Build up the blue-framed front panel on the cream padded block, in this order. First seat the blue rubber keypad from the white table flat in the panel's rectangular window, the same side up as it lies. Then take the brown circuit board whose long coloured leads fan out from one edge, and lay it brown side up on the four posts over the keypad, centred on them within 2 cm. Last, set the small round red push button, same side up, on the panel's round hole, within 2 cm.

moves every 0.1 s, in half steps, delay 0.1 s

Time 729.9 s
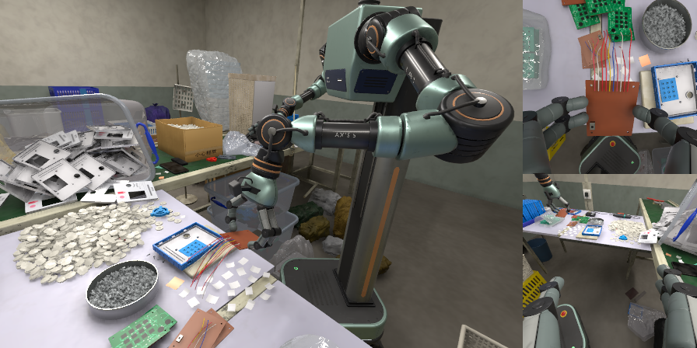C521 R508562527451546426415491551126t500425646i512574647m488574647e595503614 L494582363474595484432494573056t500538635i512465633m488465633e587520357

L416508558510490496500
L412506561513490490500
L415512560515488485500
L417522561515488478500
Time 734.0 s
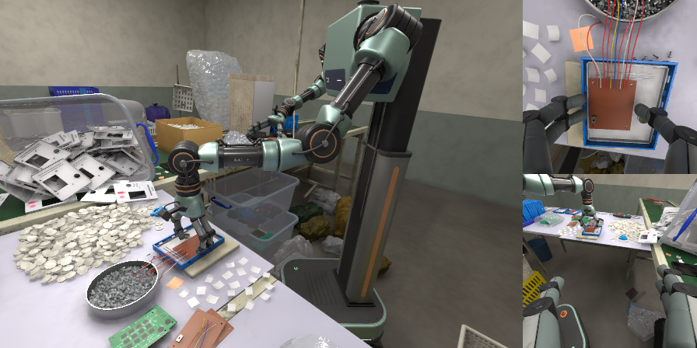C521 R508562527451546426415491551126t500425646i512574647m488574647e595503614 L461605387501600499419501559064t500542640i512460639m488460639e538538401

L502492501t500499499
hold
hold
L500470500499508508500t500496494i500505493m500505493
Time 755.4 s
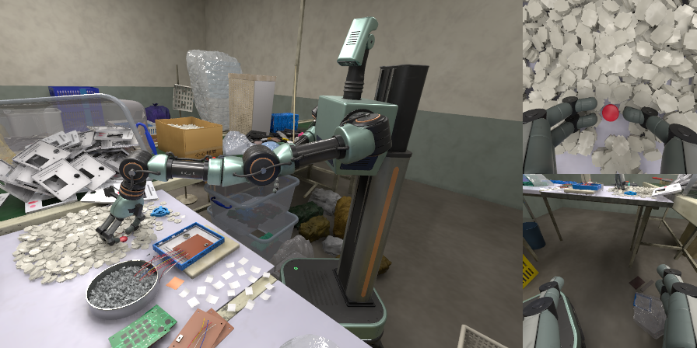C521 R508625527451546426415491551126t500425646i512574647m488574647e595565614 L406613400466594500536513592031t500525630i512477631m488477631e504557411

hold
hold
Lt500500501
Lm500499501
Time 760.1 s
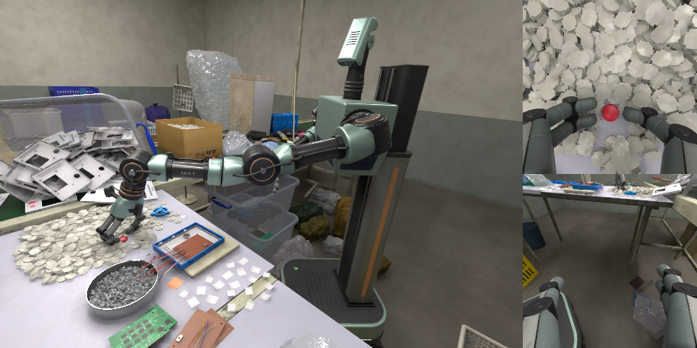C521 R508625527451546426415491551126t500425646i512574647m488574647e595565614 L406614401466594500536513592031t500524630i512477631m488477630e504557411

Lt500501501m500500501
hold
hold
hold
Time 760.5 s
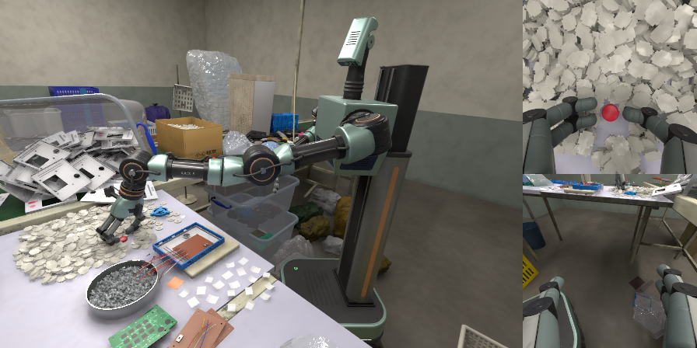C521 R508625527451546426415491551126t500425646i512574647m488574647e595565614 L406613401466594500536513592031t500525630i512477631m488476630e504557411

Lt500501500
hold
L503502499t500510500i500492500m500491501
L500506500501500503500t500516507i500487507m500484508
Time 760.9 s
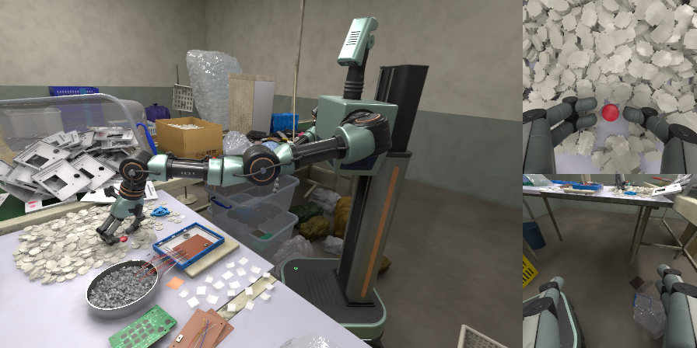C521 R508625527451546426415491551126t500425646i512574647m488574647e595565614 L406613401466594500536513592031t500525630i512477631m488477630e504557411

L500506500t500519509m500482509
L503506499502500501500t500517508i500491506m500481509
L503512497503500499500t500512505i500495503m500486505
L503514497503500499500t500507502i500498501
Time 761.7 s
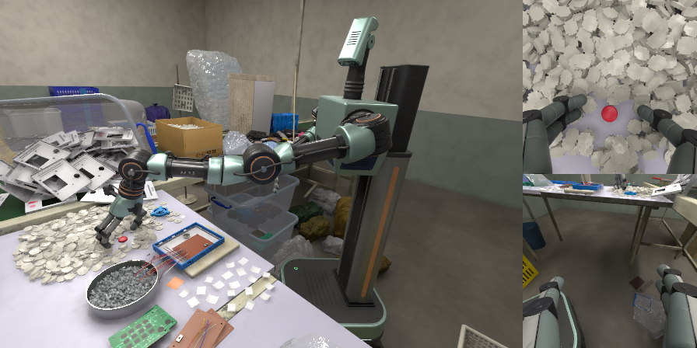C521 R508625528451546426415491551126t500425646i512574647m488574647e595566614 L405612401465594503536510593069t500544636i512462639m488453641e504556410

L503498499t500496500m500505499
L504494500t500497501m500506498
Lm500506498
L502494501t500499501
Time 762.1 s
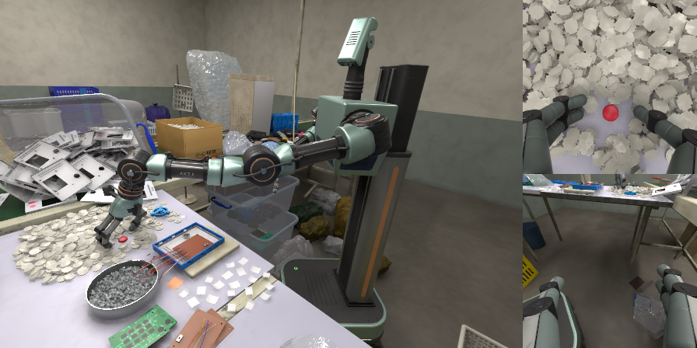C521 R508625527451546426415491551126t500425646i512574647m488574647e595565614 L405612401466594504536510593062t500539635i512462638m488458640e504557410

Lt500499502
Lt500500502
Lt500500502
hold
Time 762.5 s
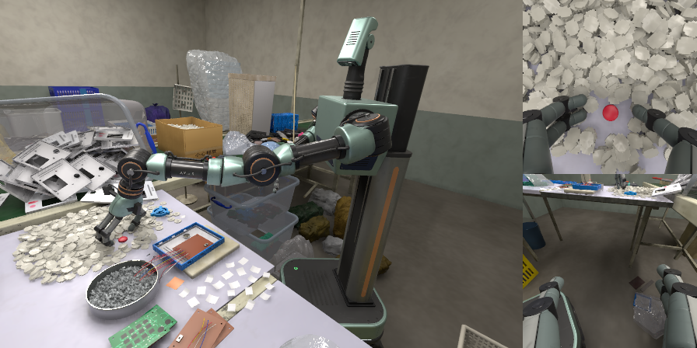C521 R508625527451546426415491551126t500425646i512574647m488574647e595565614 L405612401466594503536510593059t500538637i512462638m488461639e504557410

hold
Lt500501501
hold
Lt500501500
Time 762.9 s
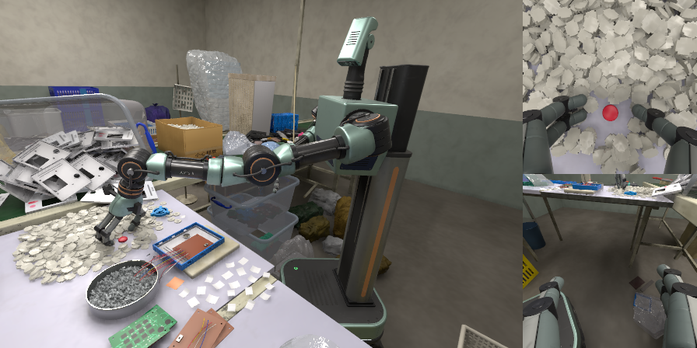C521 R508625527451546426415491551126t500425646i512574647m488574647e595565614 L405611401465594504536510593059t500538638i512462638m488461639e504557410

Lt500501500
hold
hold
Lt500502500
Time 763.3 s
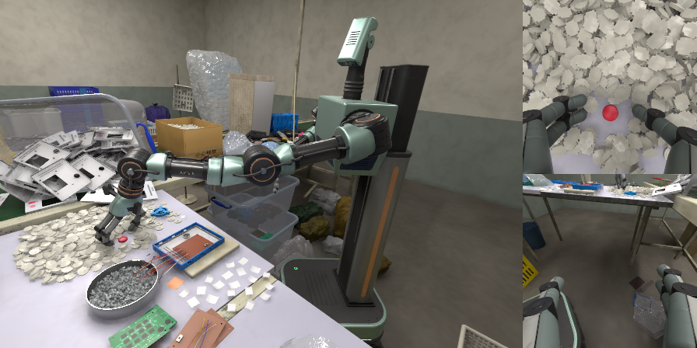C521 R508625527451546426415491551126t500425646i512574647m488574647e595565614 L405611401465594504536510593059t500538638i512462638m488461639e504557410

hold
hold
hold
Lt500501500
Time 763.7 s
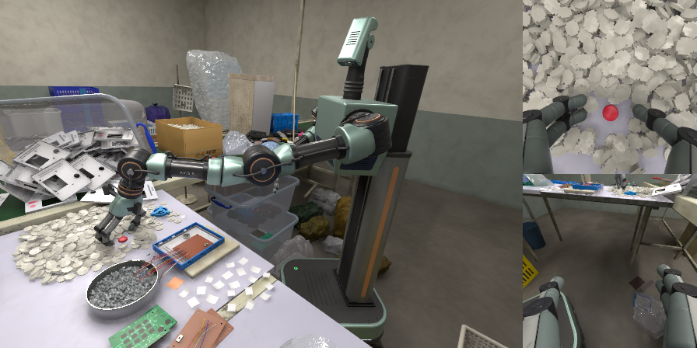C521 R508625527451546426415491551126t500425646i512574647m488574647e595565614 L405612401465594504536510593060t500539638i512462638m488461639e504557410

hold
hold
hold
hold
hold
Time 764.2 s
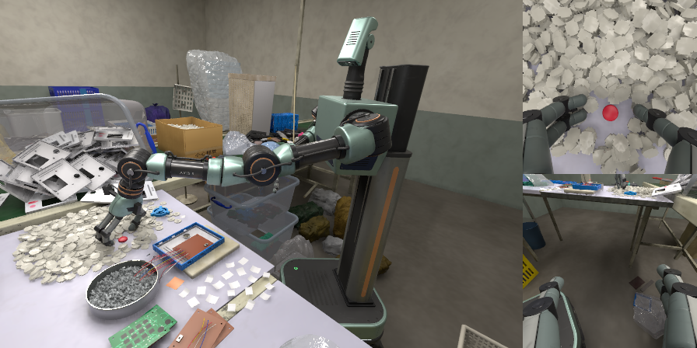C521 R508625527451546426415491551126t500425646i512574647m488574647e595565614 L405612401465594504536510593061t500540638i512462638m488461639e504557410

hold
hold
hold
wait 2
Lt500500499
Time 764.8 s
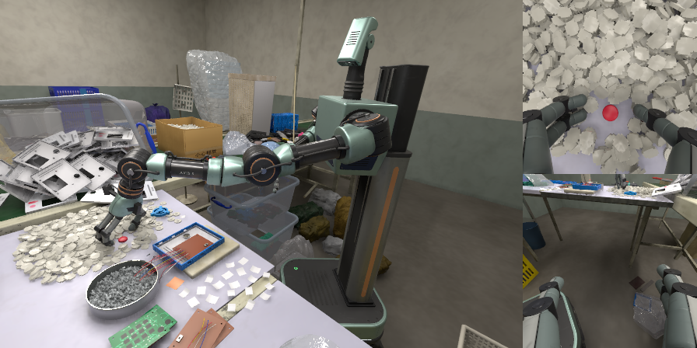C521 R508625527451546426415491551126t500425646i512574647m488574647e595565614 L405612401465594504536510593061t500540638i512462638m488461639e504557410

hold
hold
Lt500500501
hold
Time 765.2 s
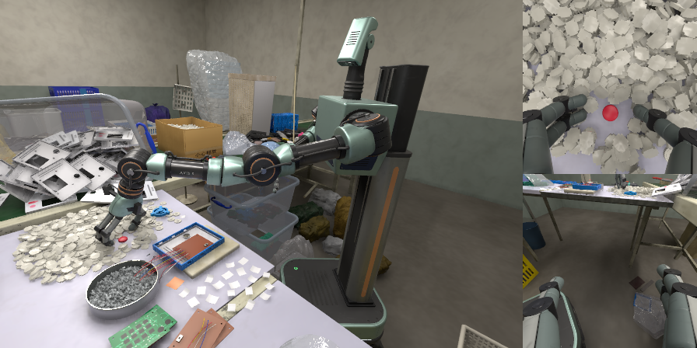C521 R508625527451546426415491551126t500425646i512574647m488574647e595565614 L405612401465594504536510593060t500539637i512462638m488461639e504557410

hold
hold
hold
hold
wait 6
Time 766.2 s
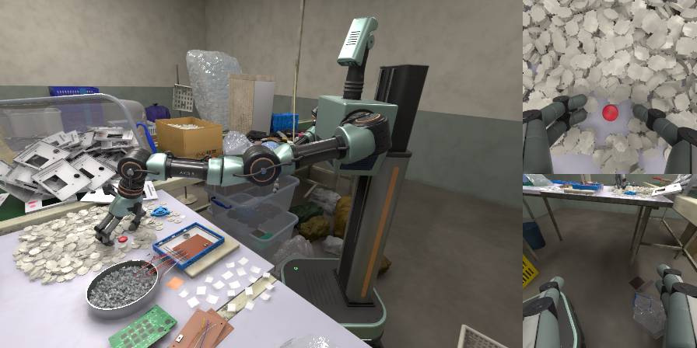C521 R508625527451546426415491551126t500425646i512574647m488574647e595565614 L405612401465594504536510593060t500539638i512462638m488461639e504557410

hold
hold
Lt500499500
hold
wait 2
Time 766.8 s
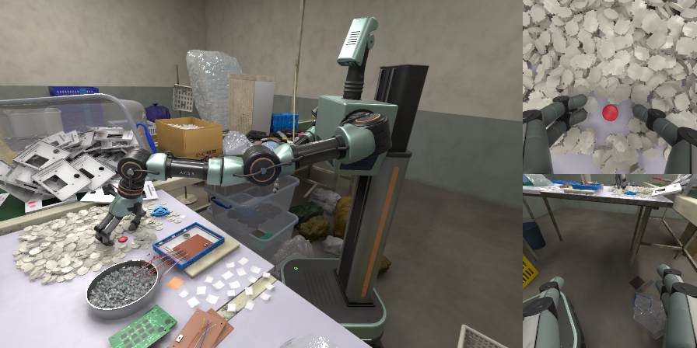C521 R508625527451546426415491551126t500425646i512574647m488574647e595565614 L405612401465594504536510593060t500539638i512462638m488461639e504557410

hold
hold
Lt500501500
hold
hold
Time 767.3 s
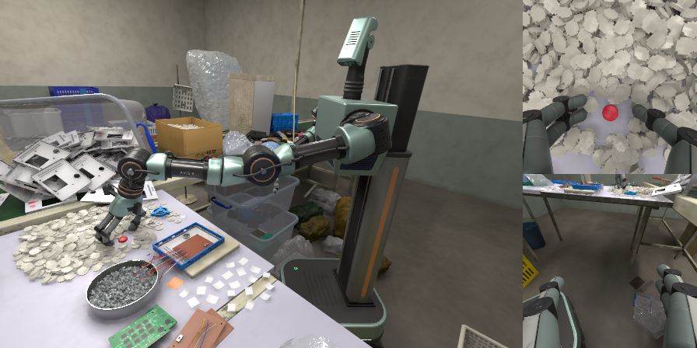C521 R508625527451546426415491551126t500425646i512574647m488574647e595565614 L405612401465594504536510593060t500539637i512462638m488461639e504557410

hold
hold
hold
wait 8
L503498499498498499500t500495496i500508492m500509492
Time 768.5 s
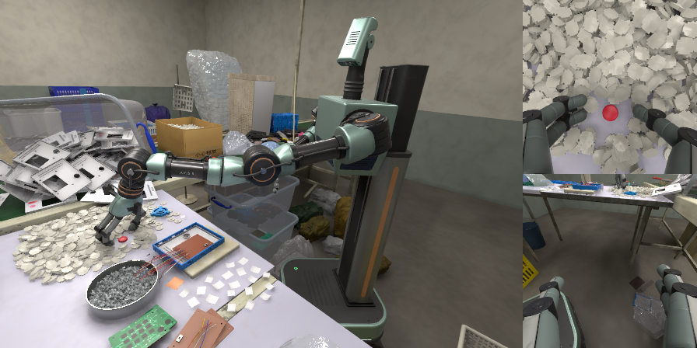C521 R508625527451546426415491551126t500425646i512574647m488574647e595565614 L405612401465594504536510593060t500539637i512462638m488461639e504557410

L501498498496496498500t500488492i500512492m500513492
L501500498496496500500i500511493
L503500499497496501500i500509498m500509498
L504504500498496499500
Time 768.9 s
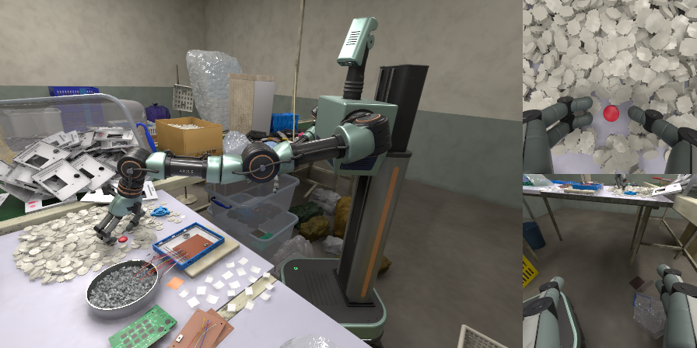C521 R508625527451546426415491551126t500425646i512574647m488574647e595565614 L405612400466594501535512593040t500530631i512472631m488472631e504556411

L503500499498496499500t500498500m500504500
L503502499497496501500t500497501
L504504500497496501500t500494500
L504504500500496500500t500497500
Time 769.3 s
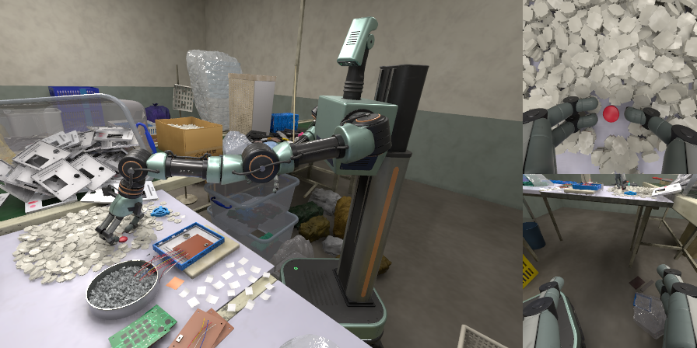C521 R508625527451546426415491551126t500425646i512574647m488574647e595565614 L405613400466594499532513594031t500526629i512478631m488478631e504556411

L503502499500496500500
L503502499
L503504499497498501500
L503504499
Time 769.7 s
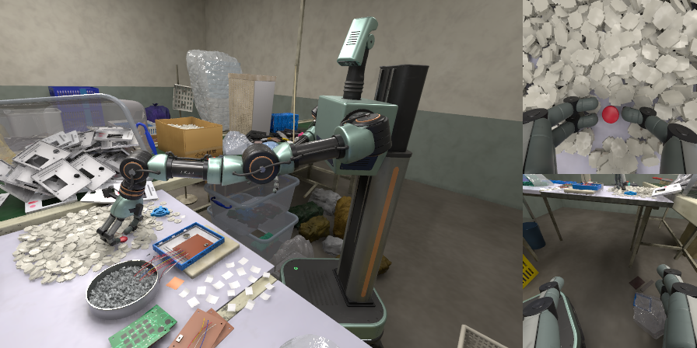C521 R508625527451546426415491551126t500425646i512574647m488574647e595565614 L405614400466594497530513595028t500523629i512478631m488478631e504556412

L503504499498500499500
hold
hold
hold
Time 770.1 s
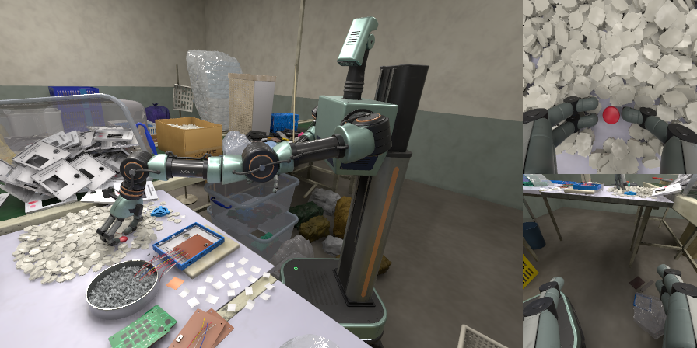C521 R508625527451546426415491551126t500425646i512574647m488574647e595565614 L405614400466594496529514595028t500523629i512478631m488478631e504555412

L504502500
hold
Lt500501501
hold
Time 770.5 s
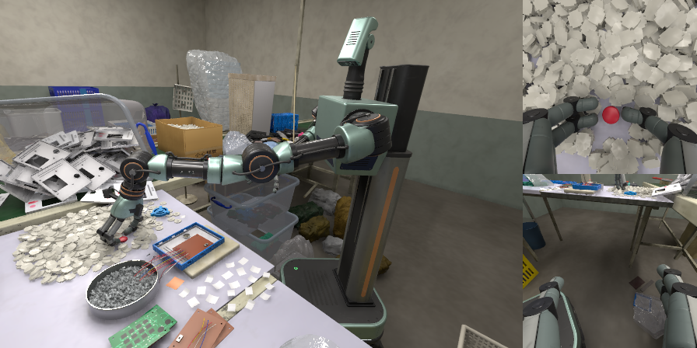C521 R508625527451546426415491551126t500425646i512574647m488574647e595565614 L405614400466594496529514595028t500523629i512478631m488478631e504556412

hold
hold
hold
hold
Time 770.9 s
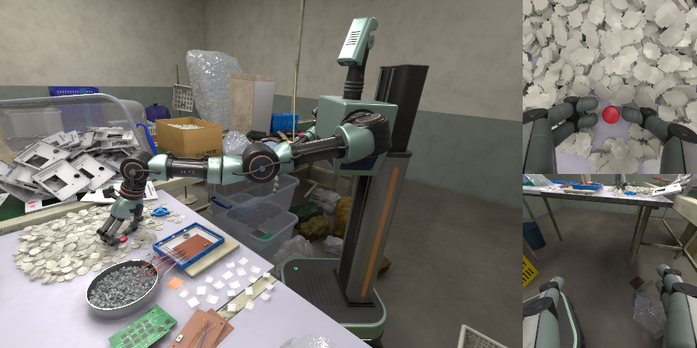C521 R508625527451546426415491551126t500425646i512574647m488574647e595565614 L405614400466594496529514595028t500523630i512478631m488478631e504556412

hold
hold
hold
hold
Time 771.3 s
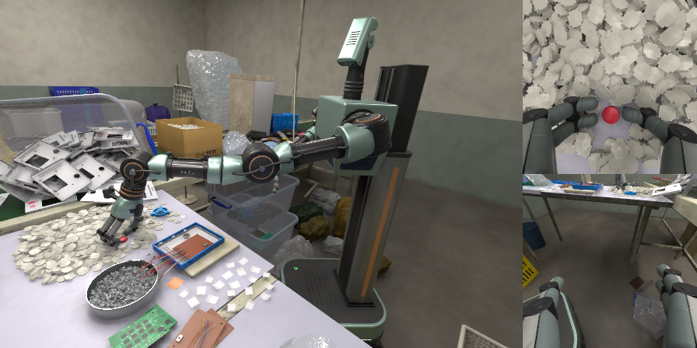C521 R508625527451546426415491551126t500425646i512574647m488574647e595565614 L405614400466594496529514595028t500523630i512478631m488478631e504556412

hold
hold
hold
hold
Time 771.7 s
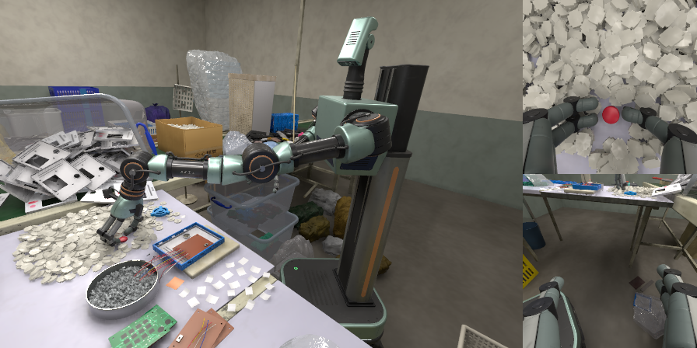C521 R508625527451546426415491551126t500425646i512574647m488574647e595565614 L405614400466594496529514595028t500523630i512478631m488478631e504556412

hold
hold
hold
hold
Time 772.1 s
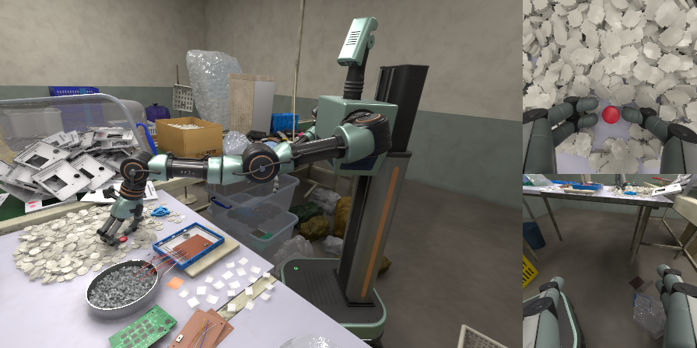C521 R508625527451546426415491551126t500425646i512574647m488574647e595565614 L405614400466594496529514595028t500523630i512478631m488478631e504556412

hold
hold
hold
hold
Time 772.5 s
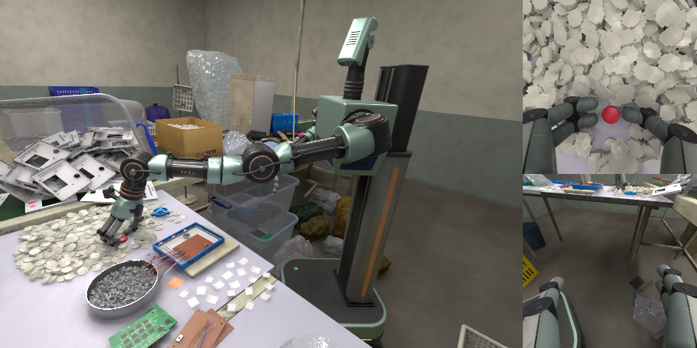C521 R508625527451546426415491551126t500425646i512574647m488574647e595565614 L405614400466594496529514595028t500523630i512478631m488478631e504556412

Lt500500499
hold
hold
hold
